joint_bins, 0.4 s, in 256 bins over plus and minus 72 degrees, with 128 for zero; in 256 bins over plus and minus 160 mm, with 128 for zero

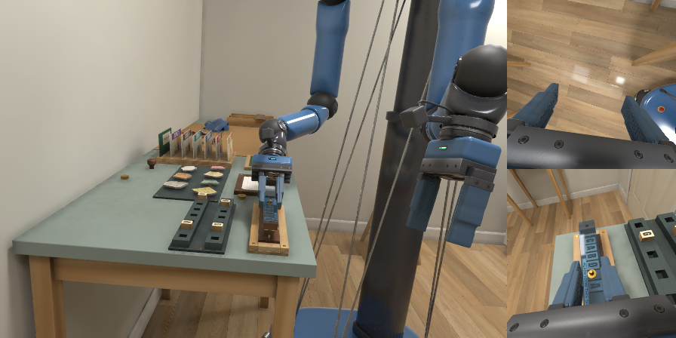R joints -27 -7 93 39 -43 129, 449 77 71, 42 69 -58, 85 -52 0, 29. L joints 39 3 113 7 -99 114, 429 460 161, 31 9 -95, -45 -87 -23, 94. Torso joints 781. Base. Camera 896 736 348, -50 -83 -25, -86 50 7

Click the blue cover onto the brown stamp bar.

127 128 124 129 131 127 1 128 128 128 128 128 128 255 128 128 128 128
